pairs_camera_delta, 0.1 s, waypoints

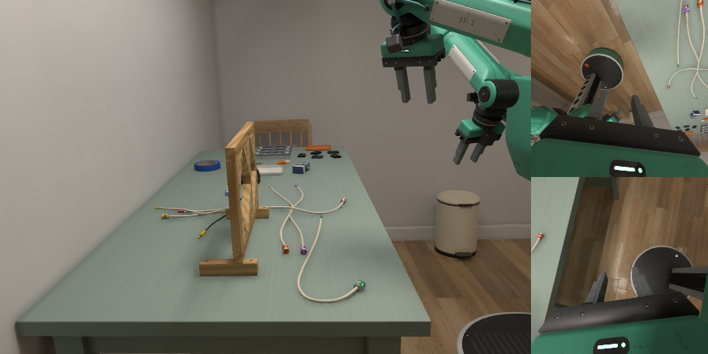R 562 -53 1250, -9 74 67, 96 -12 26, 46. L 315 -167 921, 29 84 47, -71 -14 69, 44. Base. Camera 1243, -5 -97 -25

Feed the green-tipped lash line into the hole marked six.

R: position x=-1 y=+1 z=+0 rotation rx=-0.1 ry=-0.5 rz=-0.5 | L: position x=-1 y=+1 z=+0 rotation rx=+0.0 ry=+0.0 rz=-0.1 | base forward=+21 left=+21 turn_left=-1.7
